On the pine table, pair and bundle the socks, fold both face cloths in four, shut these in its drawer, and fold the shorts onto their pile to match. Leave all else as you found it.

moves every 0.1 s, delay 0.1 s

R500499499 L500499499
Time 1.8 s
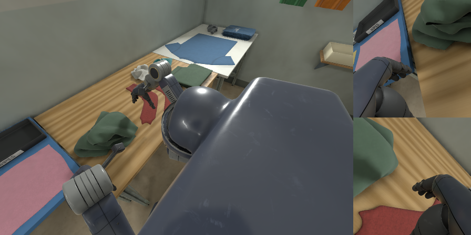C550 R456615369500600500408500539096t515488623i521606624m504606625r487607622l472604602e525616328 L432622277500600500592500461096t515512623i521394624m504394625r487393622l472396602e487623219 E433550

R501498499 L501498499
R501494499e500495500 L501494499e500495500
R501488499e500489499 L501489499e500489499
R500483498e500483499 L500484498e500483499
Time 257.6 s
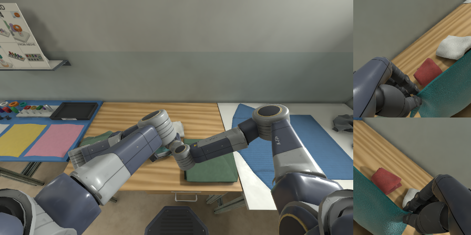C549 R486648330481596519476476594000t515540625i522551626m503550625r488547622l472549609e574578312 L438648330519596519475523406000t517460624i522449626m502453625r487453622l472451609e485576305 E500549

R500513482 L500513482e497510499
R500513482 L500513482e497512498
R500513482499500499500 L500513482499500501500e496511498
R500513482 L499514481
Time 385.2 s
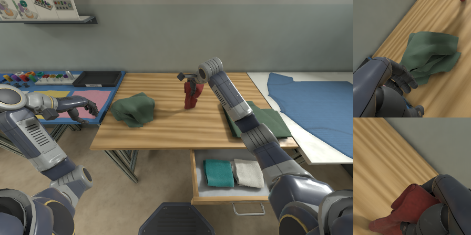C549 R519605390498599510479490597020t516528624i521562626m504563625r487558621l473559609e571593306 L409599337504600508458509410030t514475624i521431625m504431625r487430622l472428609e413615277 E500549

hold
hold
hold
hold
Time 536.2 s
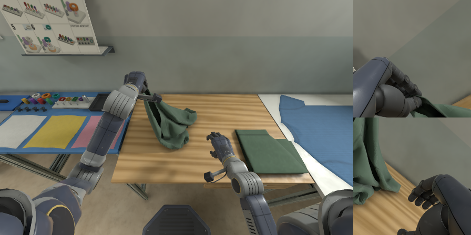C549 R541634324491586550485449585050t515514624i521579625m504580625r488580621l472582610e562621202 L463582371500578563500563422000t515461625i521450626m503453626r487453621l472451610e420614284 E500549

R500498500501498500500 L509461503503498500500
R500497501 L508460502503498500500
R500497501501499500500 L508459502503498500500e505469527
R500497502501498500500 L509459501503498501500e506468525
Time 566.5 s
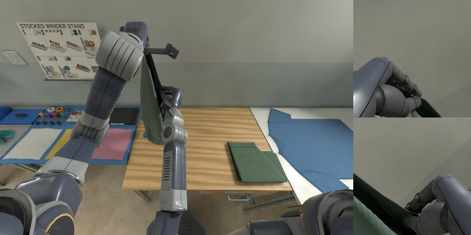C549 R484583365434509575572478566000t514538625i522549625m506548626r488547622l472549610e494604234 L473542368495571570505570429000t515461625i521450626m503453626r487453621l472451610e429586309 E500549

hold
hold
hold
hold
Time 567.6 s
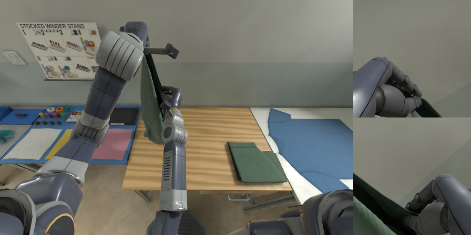C549 R484583365434509575572478566000t514538625i522549625m506548626r488547622l472549610e494604234 L473542368495571570505570429000t515461625i521450626m503453626r487453621l472451610e429586309 E500549

hold
hold
hold
hold
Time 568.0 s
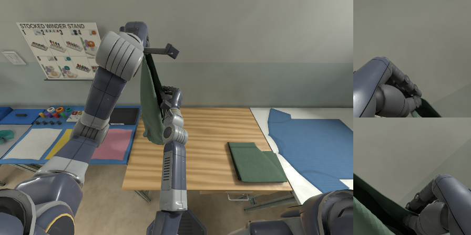C549 R484583365434509575572478566000t514538625i522549625m506548626r488547622l472549610e494604234 L473542368495571570505570429000t515461625i521450626m503453626r487453621l472451610e429586309 E500549

hold
hold
hold
hold
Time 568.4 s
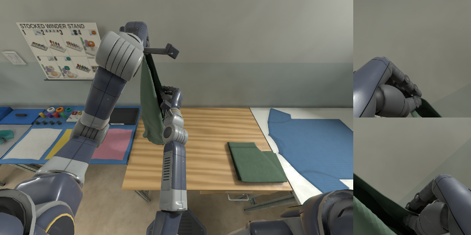C549 R484583365434509575572478566000t514538625i522549625m506548626r488547622l472549610e494604234 L473542368495571570505570429000t515461625i521450626m503453626r487453621l472451610e429586309 E500549

hold
hold
hold
hold
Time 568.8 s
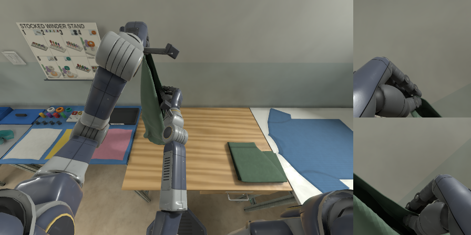C549 R484583365434509575572478566000t514538625i522549625m506548626r488547622l472549610e494604234 L473542368495571570505570429000t515461625i521450626m503453626r487453621l472451610e429586309 E500549

hold
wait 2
R505499495 L503500497500501500500
R510499491501499499500 L505502496500502500500
R515499486502499497500e517519495 L508504494501504500500
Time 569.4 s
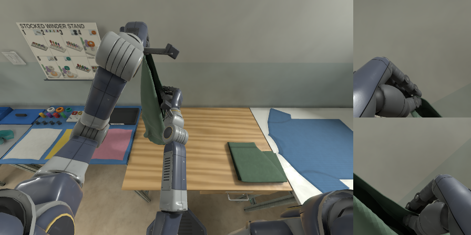C549 R486583364434509575572478566000t514538625i522549625m506548626r488547622l472549610e496606233 L473543368496571570505570429000t515461625i521450626m503453626r487453621l472451610e429587309 E500549

R520499483502499495500 L510506493501506500500
R523498481503498495500 L511508493500507500500
R524498482503497495500 L512508493501507500500
R524499483503498495500 L512509494501507500500
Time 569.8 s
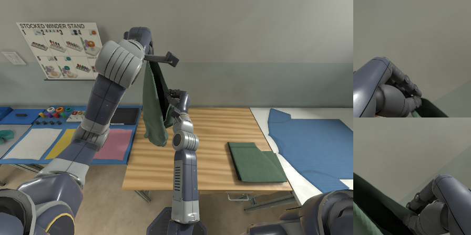C549 R493583358433510574569471567000t514538625i522549625m506548626r488547622l472549610e504613230 L477546366501570571499571430000t515461625i521450626m503453626r487453621l472451610e428590307 E500549

R524499485503498495500 L513510494500507500500
R524499487503498495500 L513510495500507500500
R525499489504498494500 L513510496501508500500
R525498491504498492500 L513510497501508500500e496511492
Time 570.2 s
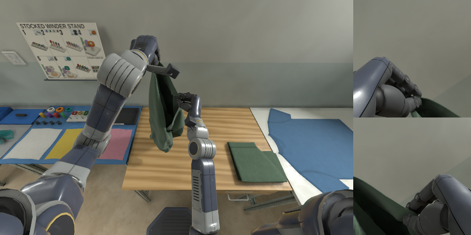C549 R503583352432513572564463567000t514538625i522549625m506548626r488547622l472549610e519624228 L482550364509570571492571431000t515461625i521450626m503453626r487453621l472451610e428595304 E500549

R525498493504499491500 L513510498501507500500e496509493
R525497494504501489500 L513510498501507499500
R524495494505501487500 L513510498501507499500
R524493494505501487500 L513511498501507500500
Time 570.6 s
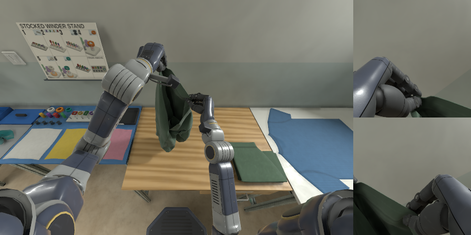C549 R514582349433518572557450565000t514538625i522549625m506548626r488547622l472549610e536631230 L488555364517569570484573433000t515461625i521450626m503453626r487453621l472451610e426600301 E500549

R525492494505501487500 L514512499501507500500
R526491495505502486500 L514512499501507499500
R525490496505502487500 L514512499501507499500
R524490496505501487500 L514512500501506500500
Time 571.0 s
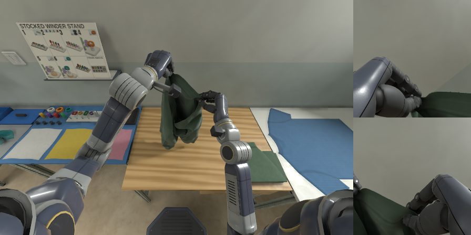C549 R525579348439525575546435560000t514539625i522549625m506548626r488547622l472549610e547633233 L494561364525568569477573436000t515461625i521450626m503453626r487453621l472451610e427605297 E500549

R523490496505501488500 L513511501501506500500
R518492497504501491500 L511508500501505500500
R512494498503501494500 L507505500500503500500
R506497498 L503502499500502500500
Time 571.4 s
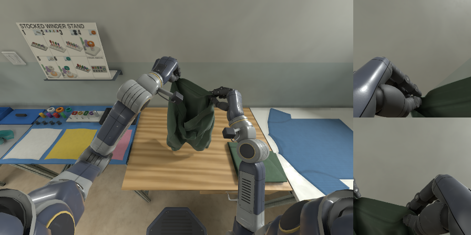C549 R535575347445530578535423554000t514539625i522549625m506548626r488547622l472549610e550633236 L500566365531567567472574439000t515461625i521450626m503453625r487453621l472451610e427608294 E500549

hold
hold
hold
R500499498 L499499499
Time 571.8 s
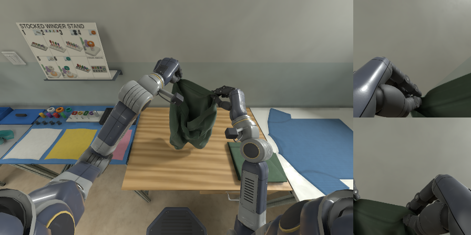C549 R536575347446531579533422553000t514539625i522549625m506548626r488547622l472549610e551633236 L501567365533567567471574440000t515461625i521450626m503453625r487453621l472451610e427609294 E500549

hold
hold
hold
hold
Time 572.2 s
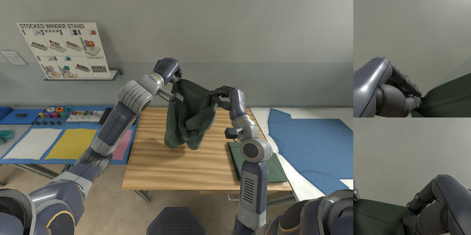C549 R536575347446531579533422553000t514539625i522549625m506548626r488547622l472549610e551633236 L501567365533567567471574440000t515461625i521450626m503453625r487453621l472451610e427609293 E500549

hold
hold
hold
hold
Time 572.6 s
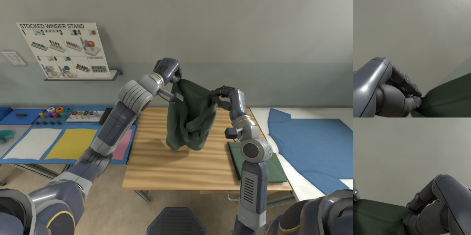C549 R536575347446531579533422553000t514539625i522549625m506548626r488547622l472549610e551633236 L501567365533567567471574440000t515461625i521450626m503453625r487453621l472451610e427609294 E500549

hold
hold
hold
hold
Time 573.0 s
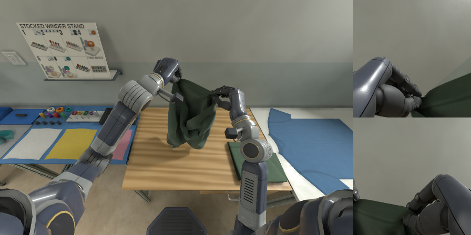C549 R536575347446531579533422553000t514539625i522549625m506548626r488547622l472549610e551633236 L501567365533567567471574440000t515461625i521450626m503453625r487453621l472451610e427609294 E500549

hold
hold
hold
hold
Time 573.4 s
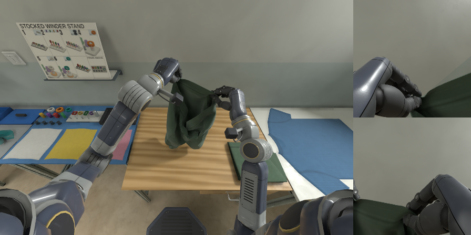C549 R536575347446531579533422553000t514539625i522549625m506548626r488547622l472549610e551633236 L501567365533567567471574440000t515461625i521450626m503453625r487453621l472451610e427609294 E500549

hold
hold
hold
hold
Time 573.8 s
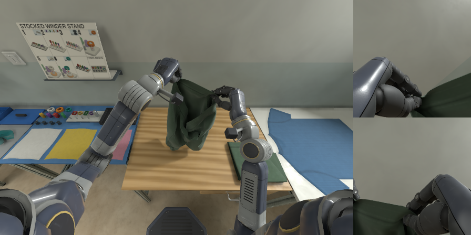C549 R536575347446531579533422553000t514539625i522549625m506548626r488547622l472549610e551633236 L501567365533567567471574440000t515461625i521450626m503453625r487453621l472451610e427609294 E500549

hold
hold
hold
hold
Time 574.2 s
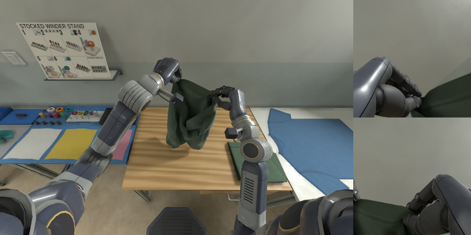C549 R536575347446531579533422553000t514539625i522549625m506548626r488547622l472549610e551633236 L501567365533567567471574440000t515461625i521450626m503453625r487453621l472451610e427609294 E500549

hold
hold
hold
hold
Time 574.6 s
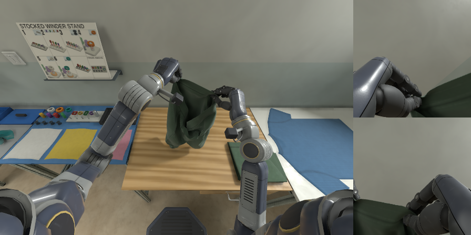C549 R536575347446531579533422553000t514539625i522549625m506548626r488547622l472549610e551633236 L501567365533567567471574440000t515461625i521450626m503453625r487453621l472451610e427609294 E500549

hold
hold
hold
hold
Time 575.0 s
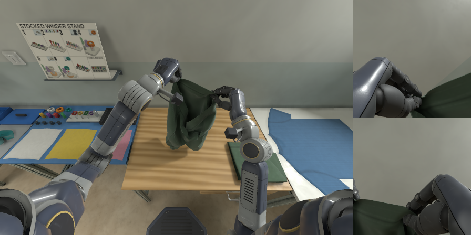C549 R536575347446531579533422553000t514539625i522549625m506548626r488547622l472549610e551633236 L501567365533567567471574440000t515461625i521450626m503453625r487453621l472451610e427609294 E500549

hold
hold
hold
hold
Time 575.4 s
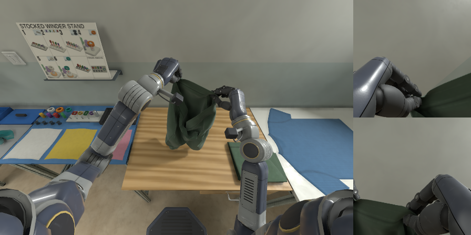C549 R536575347446531579533422553000t514539625i522549625m506548626r488547622l472549610e551633236 L501567365533567567471574440000t515461625i521450626m503453625r487453621l472451610e427609294 E500549

hold
hold
hold
hold
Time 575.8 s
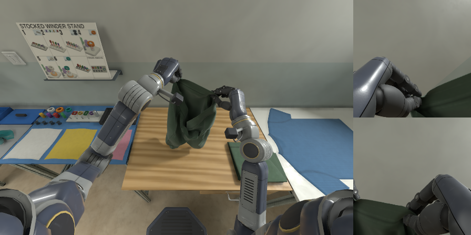C549 R536575347446531579533422553000t514539625i522549625m506548626r488547622l472549610e551633236 L501567365533567567471574440000t515461625i521450626m503453625r487453621l472451610e427609294 E500549

hold
hold
hold
hold
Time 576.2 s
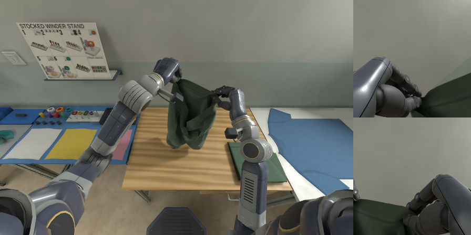C549 R536575347446531579533422553000t514539625i522549625m506548626r488547622l472549610e551633236 L501567365533567567471574440000t515461625i521450626m503453625r487453621l472451610e427609294 E500549

L500500499t504466482i497521490m502508495r500499500
Lt502481491i499505497m501497498r499491501l497491501
Lt500508499i500486500m500481500r498477502l497480501
Lt499523500i500477500m499473500r500473501l500473500
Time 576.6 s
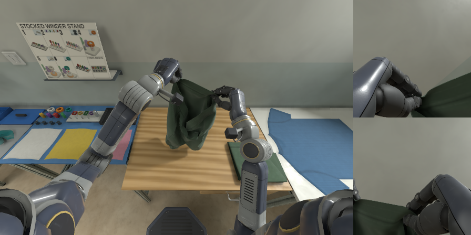C549 R536575347446531579533422553000t514539625i522549625m506548626r488547622l472549610e551633236 L501567365533567567471574440000t516460625i522449626m505451626r487451622l472449610e427609293 E500549

Lt499527501i499476499m500476500
L500499498r502490498l503491499
Lt500506500i499494500r501496499l501496499
Li500499500m500499500
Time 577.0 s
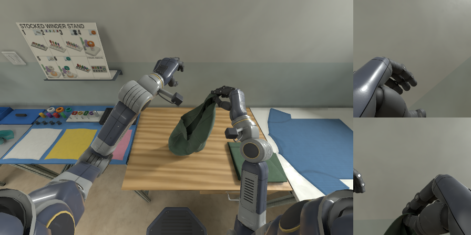C549 R536575347446531579533422553000t514539625i522549625m506548626r488547622l472549610e551633236 L501567365532567567471574440045t515484624i521424625m504424625r487424622l472423610e427609293 E500549

Lt500498500
hold
hold
hold
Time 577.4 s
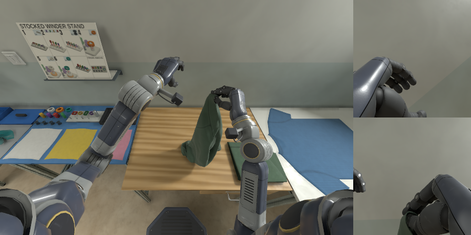C549 R536574347446531579533422553000t514539625i522549625m506548626r488547622l472549610e551633236 L501567365533567567471574440046t515484624i521423625m504423625r488423622l472421609e427609294 E500549

hold
hold
hold
hold
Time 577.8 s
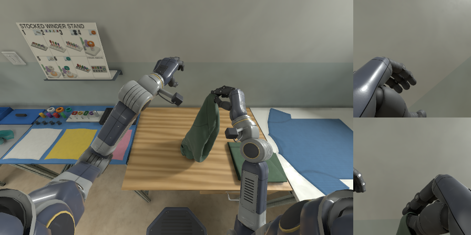C549 R536575347446531579533422553000t514539625i522549625m506548626r488547622l472549610e551633236 L501567365533567567471574440045t515483624i521423625m504423625r488423622l472421609e427609293 E500549

hold
hold
hold
hold
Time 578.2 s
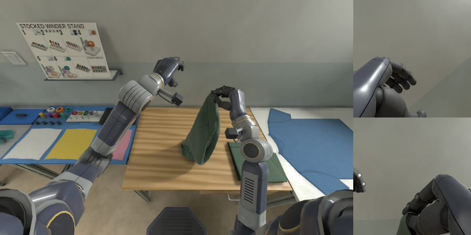C549 R536575347446531579533422553000t514539625i522549625m506548626r488547622l472549610e551633236 L501567365533567567471574440045t515483624i521423625m504423625r488423622l472421609e427609294 E500549

hold
hold
hold
hold
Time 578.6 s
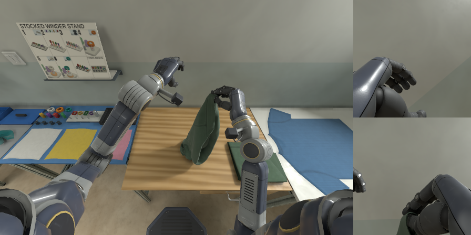C549 R536575347446531579533422553000t514539625i522549625m506548626r488547622l472549610e551633236 L501567365533567567471574440045t515483624i521423625m504423625r488423622l472421609e427609294 E500549

hold
hold
hold
hold
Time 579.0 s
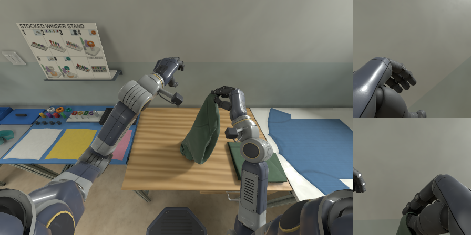C549 R536575347446531579533422553000t514539625i522549625m506548626r488547622l472549610e551633236 L501567365533567567471574440045t515483624i521423625m504423625r488423622l472421609e427609294 E500549

L499499498
L498499498
hold
hold
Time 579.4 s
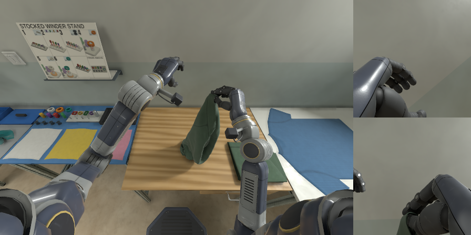C549 R536575347446531579533422553000t514539625i522549625m506548626r488547622l472549610e551633236 L501567365533567567471574440045t515483624i521423625m504423625r488423622l472421609e427609293 E500549

L500500499
hold
L498497497
L495494494
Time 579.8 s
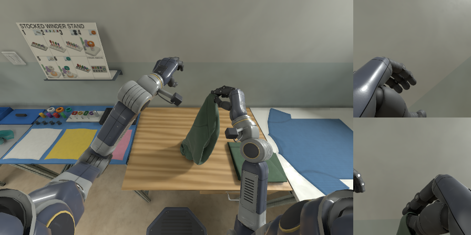C549 R536575347446531579533422553000t514539625i522549625m506548626r488547622l472549610e551633236 L501567365533567567471574440045t515483624i521423625m504423625r488423622l472421609e427609293 E500549

L490491490500501500500
L485488486500502500500e486494498
L483485485500503500500e483493499
L483485485500503500500e486494499
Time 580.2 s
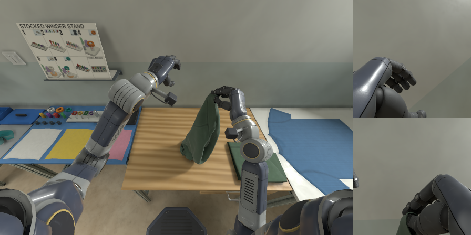C549 R536575347446531579533422553000t514539625i522549625m506548626r488547622l472549610e550633236 L497563361534567566470574440045t515483624i521423625m504423625r488423622l472421609e423608293 E500549

L487488488e489495500
L492492492500501500500
L496496495
hold
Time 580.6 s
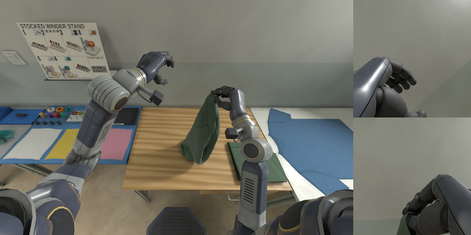C549 R536575347446531579533422553000t514539625i522549625m506548626r488547622l472549610e551633236 L491558357536567565468574441045t515483624i521423625m504423625r488423622l472421609e418605293 E500549

hold
hold
R500495501500500497500 L493501496
R500491505499501494500 L485503493501501500500
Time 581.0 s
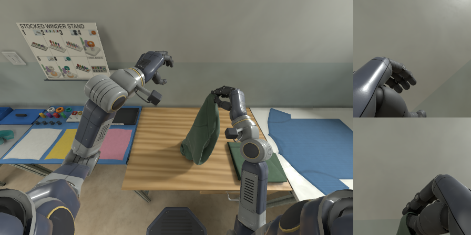C549 R536575347446531579533422553000t514539625i522549625m506548626r488547622l472549610e551633236 L491558356536567565468574441045t515483624i521423625m504423625r488423622l472421609e418605292 E500549

R499485510498502491500 L476507490502501499500
R499479514498504488500 L469512488502501499500
R500475516498505487500 L467515486502501499500
R500474516497504486500 L469517486502502499500
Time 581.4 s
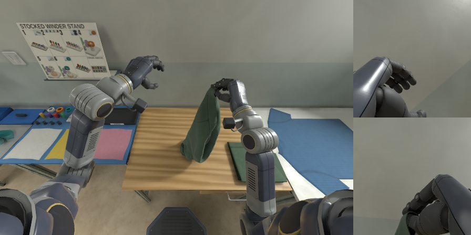C549 R536568353455541580522419554000t514539625i522549625m506548626r488547622l472549610e572630256 L479563352537565566468576444045t515483624i521423625m504423625r488423622l472421609e413615277 E500549

R499475515497504486500 L474519487502502498500
R499476513498504486500 L480520488502501498500
R499477512498504488500 L488522488502501499500
R498478512498504491500e515468538 L493524489502502499500
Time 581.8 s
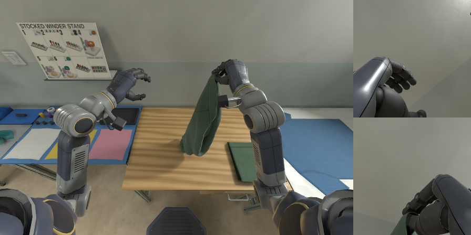C549 R536559359468551580510418557000t514539625i522549625m506548626r488547622l472549610e582620274 L469570348540562568469579447045t515483624i521423625m504423625r488423622l472421609e416623262 E500549

R496479511497503493500 L496526491502503499500
R493479511497503494500 L496529491502502499500
R490480511497503494500 L496532491502502499500
R489480510497502494500 L496534492502502499500
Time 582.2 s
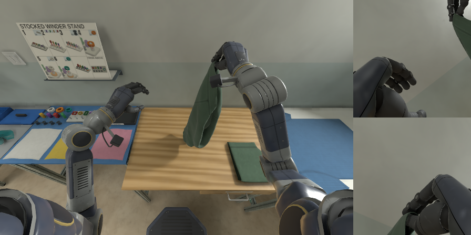C549 R535550365479558579503420560000t514539625i522549625m506548626r488547622l472549610e586606290 L467582344543559568469581450045t515483624i521423625m504423625r488423622l472421609e431631246 E500549

R487481509497502494500 L497536492502502499500
R485481509497503494500 L498537493502503499500
R484482508497503494500 L498538494502503499500
R484484506498502494500 L498538494502502500500e536494493
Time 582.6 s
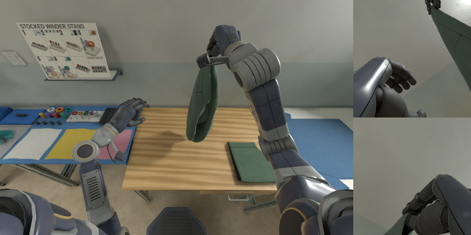C549 R528541371489564576498424565000t514539625i522549625m506548626r488547622l472549610e581588305 L465600341548554569470584455045t515483624i521423625m504423625r488423622l472421609e460632234 E500549

R487488504498502496500 L499530495501501500500e525495497
R492491501499501497500 L500519497501501500500e511497499
R496495499 L500509498500501500500e502499500
hold
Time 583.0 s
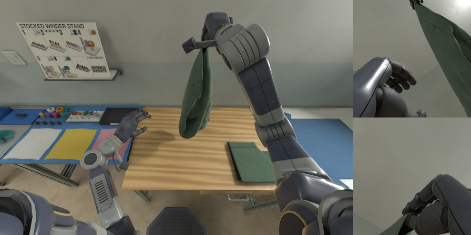C549 R524537373494567574495426567000t514539625i522549625m506548626r488547622l472549610e579582308 L466611339549553569470585457045t515483624i521423625m504423625r488423622l472421609e468630233 E500549

hold
hold
hold
hold
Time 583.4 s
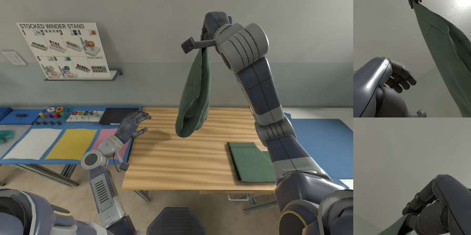C549 R524537373494567574495425566000t514539625i522549625m506548626r488547622l472549610e578582308 L465612339550553569469585457045t515483624i521423625m504423625r488423622l472421609e468630233 E500549

R498499498
hold
hold
hold
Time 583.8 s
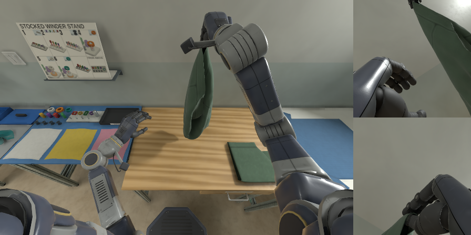C549 R524537373494567574495425566000t514539625i522549625m506548626r488547622l472549610e578582309 L465612339550553569469585457045t515483624i521423625m504423625r488423622l472421609e468630233 E500549

hold
hold
hold
hold
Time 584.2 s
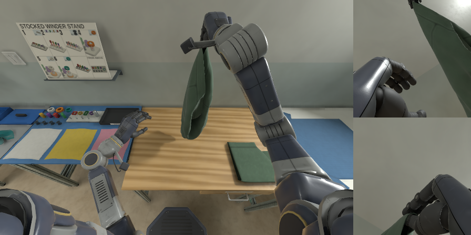C549 R524537373494567574495425566000t514539625i522549625m506548626r488547622l472549610e578582309 L465612339550553569469585457045t515483624i521423625m504423625r488423622l472421609e468630233 E500549

hold
hold
hold
hold
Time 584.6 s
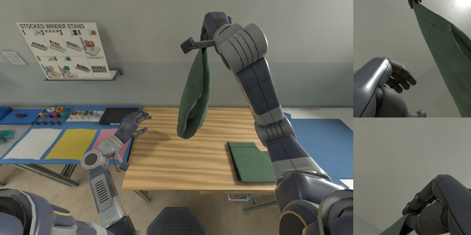C549 R524537373494567574495425566000t514539625i522549625m506548626r488547622l472549610e578582309 L465612339550553569469585457045t515483624i521423625m504423625r488423622l472421609e468630233 E500549

hold
hold
hold
hold
